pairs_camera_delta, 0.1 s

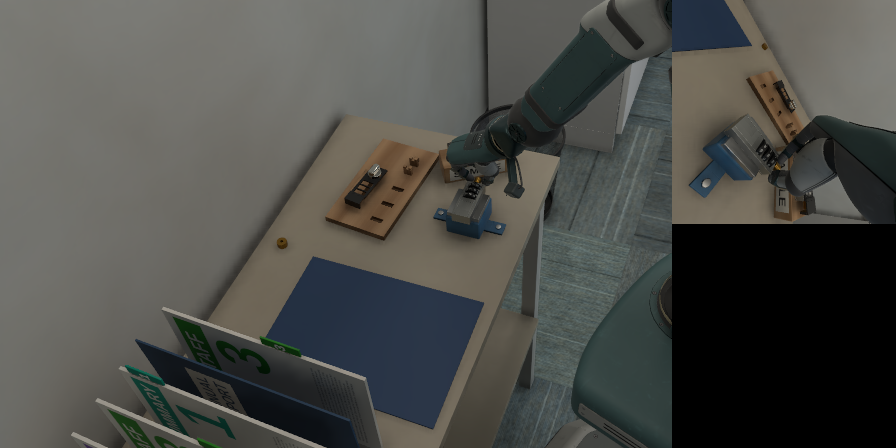R 238 -77 1304, 31 41 86, -86 -26 43, 4, tips 15 33 124, 16 61 125, 7 44 63. Base. Camera 1008, -16 -66 -74

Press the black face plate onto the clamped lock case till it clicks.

position x=+0 y=+0 z=+0 rotation rx=+0.1 ry=+0.1 rz=+0.0 grip=+1 thumb thumb_x=+0 thumb_y=+0 thumb_z=+0 index index_x=-1 index_y=+0 index_z=+0 middle middle_x=+0 middle_y=+0 middle_z=+2 | base forward=+0 left=+0 turn_left=+0.0
